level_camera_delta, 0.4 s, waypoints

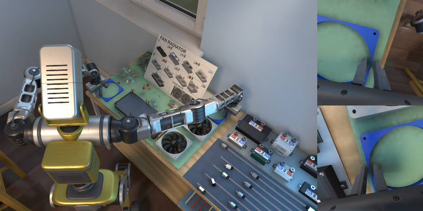R 390 1133 810, 0 100 0, -72 0 69, 16. L -358 1133 967, 0 100 0, -70 0 -72, 16. Base. Camera 1938, 0 79 62, 100 0 0

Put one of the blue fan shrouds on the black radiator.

R500500499500500500484 L500500500500500500484
